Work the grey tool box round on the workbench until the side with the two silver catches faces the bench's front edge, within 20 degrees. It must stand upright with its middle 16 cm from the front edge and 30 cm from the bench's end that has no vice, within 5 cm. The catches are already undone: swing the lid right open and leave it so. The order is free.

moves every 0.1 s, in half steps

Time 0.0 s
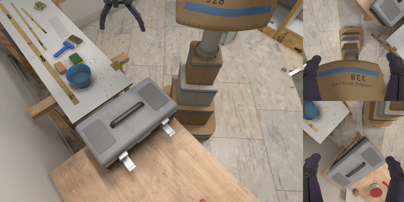C560 R473610391500600500600500493126t500426646i500574647e463533446 L564577387500600500400500507126t500575646i500426647e621525424

R504496503t500501500i500499500 L504498503
R504500498497504499500t500512500i500488500
R504506494494508496500
R504514485488516490500t500510499i500490499
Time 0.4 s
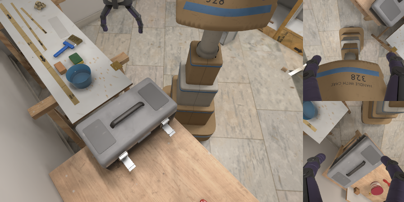C560 R473611390502600497599498489109t500437646i500562647e462535446 L564577387500600500400500507126t500575646i500426647e620525424

R505520478484522486500t500507499i500490499
R504526471480528483500t500506500i500489500
R506528471480530481500t500506500i500488500
R506526468480530481500t500506500i500488500
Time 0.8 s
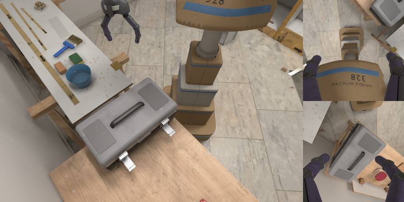C560 R474617383513598482594483471089t500445646i500550647e453544449 L563577387500600500400500507126t500575646i500426647e620525424

R508526467480530481500t500507500i500488500
R506526468480530483500t500508500i500488500
R507526470480530483500t500508500i500495500
R507528470480532481500t500508500i500495500
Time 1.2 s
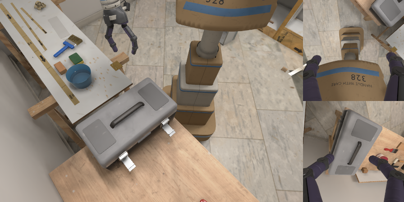C560 R474622376518593468585468457069t500453646i500539647e446555451 L564577387500600500400500507126t500575646i500426647e621525424

R507528470481532480500t500508500i500496500
R506526472481530480500t500508500
R508526471481530480500t500505500i500491499
R508524471482530482500t500517497i500473493
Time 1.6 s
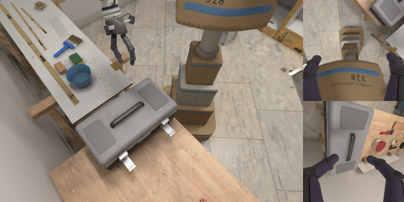C560 R475629368522583449565448444052t500463646i500532646e440571454 L563577387500600500400500507126t500575646i500426647e621525424

R506524472482530482500t500506499i500493499
R507524474482530482500t500499500i500508501
R507522474483532479500
R508522476483532479500e505614497
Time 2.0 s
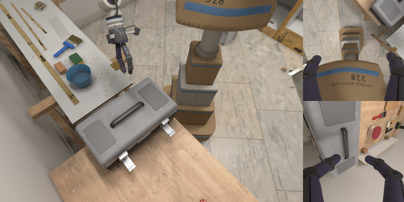C560 R476634362521573435543433439050t500466645i500532646e438592453 L564577387500600500400500507126t500575646i500426647e621525424

R507522479484530481500t500498501e513596503
R507522479484530481500
R507520479484532481500
R506520481483532479500
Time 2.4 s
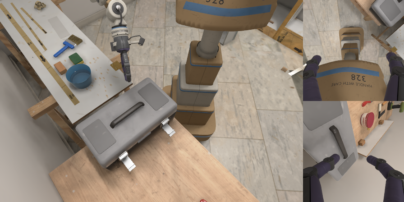C560 R477639356514562423519422441053t500464646i500534646e441610454 L564577387500600500400500507126t500575646i500426647e621525424

R507516483483532479500
R507516483486532480500
R508516485488532479500
R508514485488532479500
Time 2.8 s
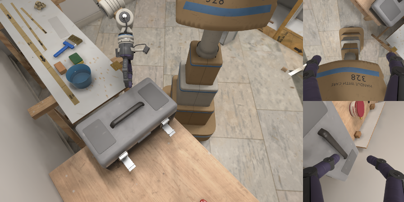C560 R477643353505554416497416446054t500464646i500534646e447624455 L564577387500600500400500507126t500575646i500426647e621525424

R507514488488532479500
R507512488489532478500
R507512488493534477500
R507508488494534479500
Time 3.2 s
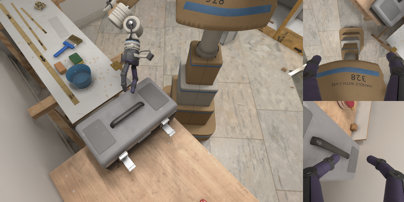C560 R478647349491547412468415457054t500464646i500534646e457637455 L564577387500600500400500507126t500575646i500426647e621525424

R508508489496534478500
R508506489497532477500
R506506490499532476500
R505506491502530477500
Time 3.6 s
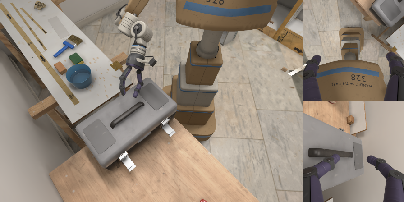C560 R479649346479549415445422468054t500464646i500534646e468647451 L564577387500600500400500507126t500575646i500426647e620525424

R505506493504530476500e566538458
R505502493503530474500e611548445
R505502493506528472500e635546440
R505504493508528471500e625526441
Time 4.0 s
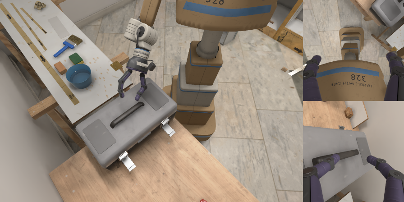C560 R479651344473555421428434478054t500464646i500534646e489656441 L564577387500600500400500507126t500575646i500426647e620525424

R504502496511528472500e590506447
R501504497511526472500
R501504497512524470500
R501504497512524470500
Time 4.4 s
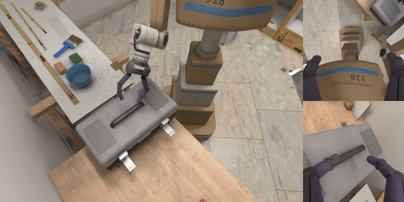C560 R479653343474568432411456489054t500464646i500534646e506657430 L563577387500600500400500507126t500575646i500426647e620525424

R503504496514522469500
R501504497514522469500
R503506496514520471500
R501508497514520471500
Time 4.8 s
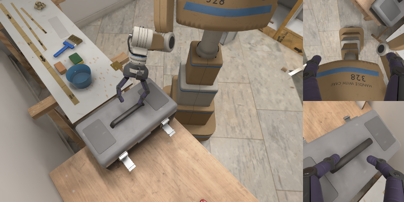C560 R480655342480578441403475499054t500464646i500534646e513652420 L564577387500600500400500507126t500575646i500426647e620525424

R499510498514518469500
R500510500511516472500
R503506501508512480500
R503500501506506490500
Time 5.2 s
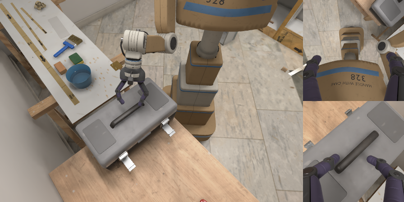C560 R480658342491586450401495509054t500464646i500534646e515648414 L564577387500600500400500507126t500575646i500426647e620525424

R501498502503502496500
hold
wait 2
R504496503
hold
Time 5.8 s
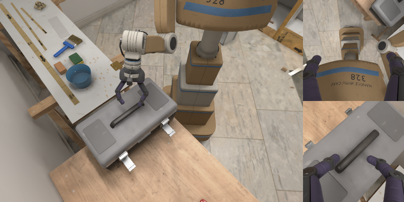C560 R479658342491586451401496510054t500464646i500534646e514648413 L564577387500600500400500507126t500575646i500426647e620525424

R504494504
R505492506
R504494504
hold
hold
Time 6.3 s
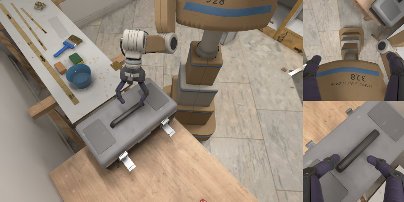C560 R480658342491586450401496510054t500464646i500534646e515648413 L564577387500600500400500507126t500575646i500426647e620525424

R503498501
R504510498
R504524496
R504536494
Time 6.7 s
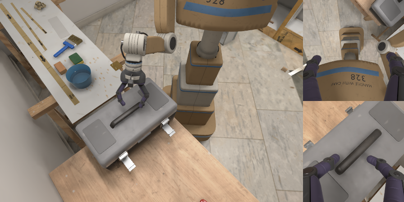C560 R480661341491587451401496510054t500464646i500534646e514649415 L564577387500600500400500507126t500575646i500426647e620525424

R505544491500496500500
R502532495500488500500
R499518498500478500500
R500504500498470501500
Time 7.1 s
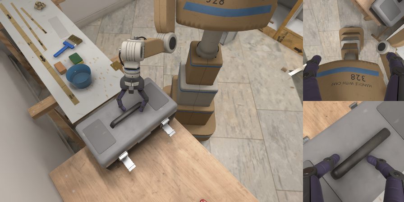C560 R480668339496587451400496501054t500464646i500534646e514650416 L563577387500600500400500507126t500575646i500426647e620525424

R501498502498464501500
R505496502500462500500
R508496498500462500500e513466458
R517496489500462500500i500498501
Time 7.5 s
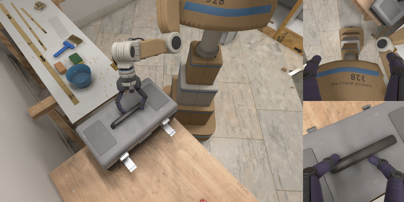C560 R480668339510586450404496474059t500463647i500539646e519644409 L563577387500600500400500507126t500575646i500426647e620525424

R527496487501460502500t500505499i500494500
R531496487504458503500t500511497i500483498
R530496488504458503500t500519495i500472494
R529496486504456503500t500523494i500466491
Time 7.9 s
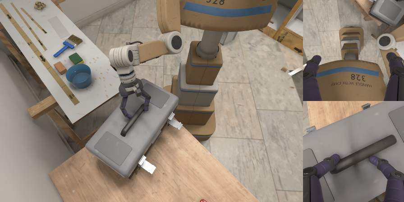C560 R486668336521587457414496449056t500466646i500538646e519639404 L564577387500600500400500507126t500575646i500426647e620525424

R528496484504458504500t500521495i500468492
R528496484504458504500t500516496i500473494
R530496483505458506500t500510498i500484497
R530494483508458507500t500505499i500492499
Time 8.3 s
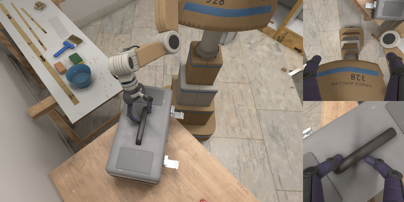C560 R492668332528590467432495427043t500470646i500530645e515635400 L563577387500600500400500507126t500575646i500426647e620525424

R530494483509460509500t500503499i500496500
R530494483508462512500t500502499i500499500
R529494481506462513500t500501499i500501500
R529494481507462514500t500500499i500502501
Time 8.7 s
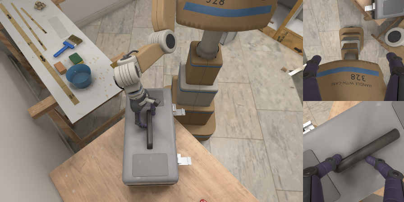C560 R497668328527594481452496412047t500468646i500532646e510631396 L563577387500600500400500507126t500575646i500426647e620525424

R529492481505462515500
R533492481506462517500t500501500i500501501
R530494483505464520500t500501500i500502501
R530494483504466522500t500501500
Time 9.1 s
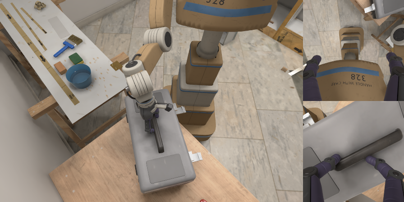C560 R502668324519598490472495404050t500466646i500532646e506624392 L564577387500600500400500507126t500575646i500426647e621525424

R528494484504466522500t500500499i500501501
R529496486503468523500
R527496487502468526500t500501500
R530496488502468526500
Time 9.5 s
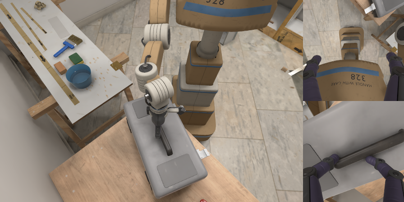C560 R507668320500600495494495400053t500462646i500532646e505617388 L563577387500600500400500507126t500575646i500426647e620525424

R531498487501468524500t500503500
R534498488500466527500
R529500490498468528500t500506499
R527500491496468529500
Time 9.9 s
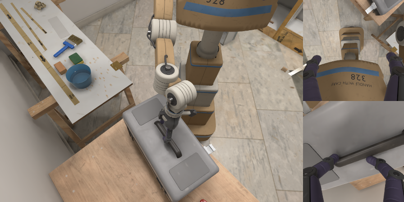C560 R512667316482598492513494401054t500463647i500533646e509611386 L564577387500600500400500507126t500575646i500426647e620525424

R527500491496468529500t500504499i500499500
R522500496498474523500
R517500498499482516500t500502499i500499500
R513500503497496508500t500504499i500496500
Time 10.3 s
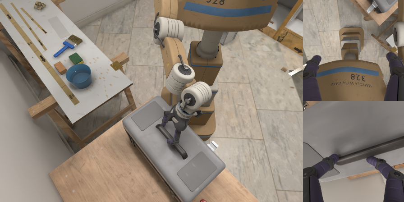C560 R514667313468594486525494403055t500462646i500534646e514609385 L564577387500600500400500507126t500575646i500426647e620525424

R509498505496508500500t500508499i500493500
R507494505496510497500t500511499i500489499
R507486505496510497500t500509499i500490499
R508474507t500505499i500495499
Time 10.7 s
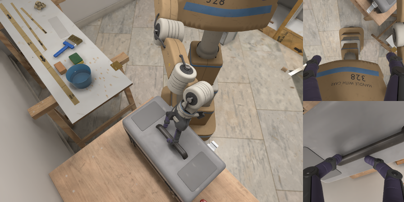C560 R515666313468594486516491402042t500470645i500529646e514610386 L564577386500600500400500507126t500575646i500426647e620525424

R509462509t500500499i500499500
R509454509t500494501i500508501
R506456508t500494501
R505464506
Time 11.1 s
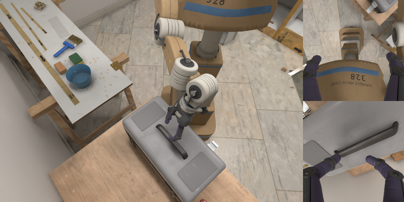C560 R516659314468594486517491402049t500466646i500532646e515610386 L564577387500600500400500507126t500575646i500426647e620525424

R505476506
hold
R503494505
hold
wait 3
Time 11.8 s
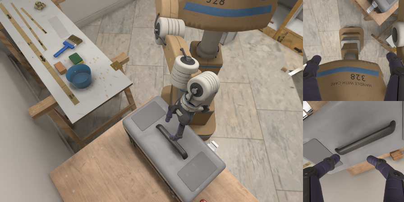C560 R516656314468594486517491402053t500465646i500535646e515609385 L564577387500600500400500507126t500575646i500426647e620525424

R501496506
R500498509
hold
hold
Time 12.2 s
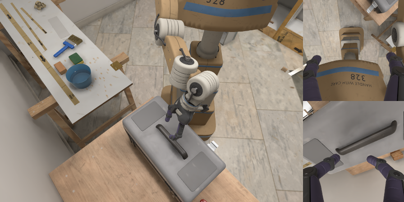C560 R516656315468594486517491402053t500465646i500535646e515610386 L564577387500600500400500507126t500575646i500426647e620525424

R502496504
hold
R507496505496502502500t500512500i500488500
R515498508494504505500
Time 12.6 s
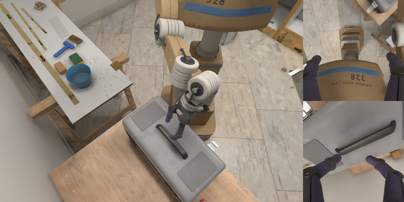C560 R516656314468594485516490402049t500467646i500533646e515610386 L564577387500600500400500507126t500575646i500426647e620525424

R530500512487508509500t500512500i500488500
R548502516477512512500t500507500i500489500
R559502520470512512500t500510497i500486496
R561504524469512513500t500504500i500497500
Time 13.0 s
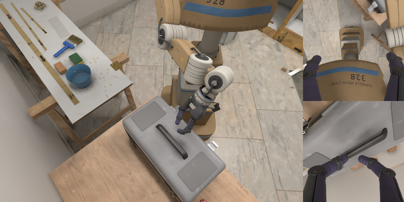C560 R525657316460588474511477403019t500481645i500517646e518618389 L564577387500600500400500507126t500575646i500426647e620525424

R559504524466514512500t500509497i500487495
R556506524465512511500t500520491i500472486
R553506525465508506500t500503499i500495499
R552508528464506504500t500492504i500511505
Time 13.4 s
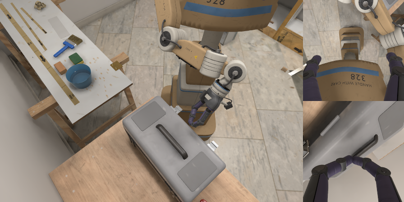C560 R538659321450574455505451413000t500490643i500505642e520625393 L564577387500600500400500507126t500575646i500426647e620525424

R547512528462506505500
R542514526462506505500
R537518526463504503500
R531524523464500500500
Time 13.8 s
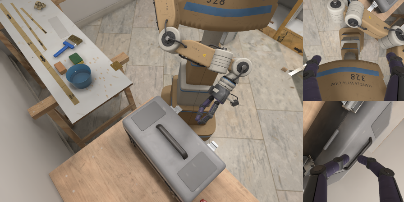C560 R545661325446560441505432427015t500484646i500515646e520627394 L564577387500600500400500507126t500575646i500426647e620525424

R524528522462498499500
R519532520462496499500
R513536518463494498500
R509538518465492497500
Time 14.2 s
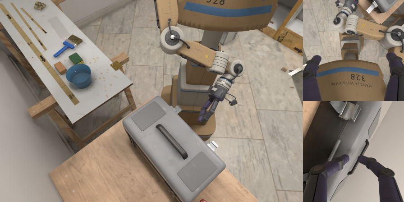C560 R549668328448541425506414449015t500484646i500516646e519627394 L564577387500600500400500507126t500575646i500426647e620525424

R506540517464492495500
R501540515465490493500
R497538513465488493500
R495540513467486492500
